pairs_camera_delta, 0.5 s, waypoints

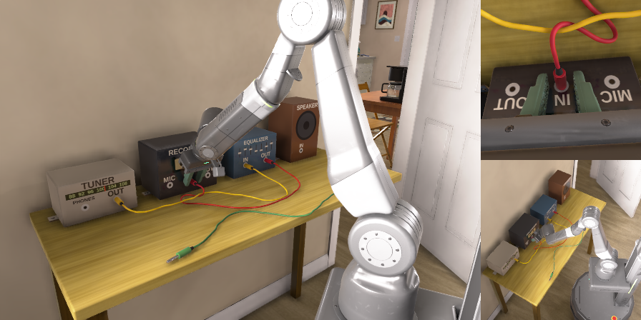R -140 58 1044, -34 64 69, -79 20 -58, 30. Camera 446, 1 -94 -33

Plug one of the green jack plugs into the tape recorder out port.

position x=+11 y=-11 z=-71 rotation rx=+0.0 ry=-10.2 rz=-3.7 grip=+6
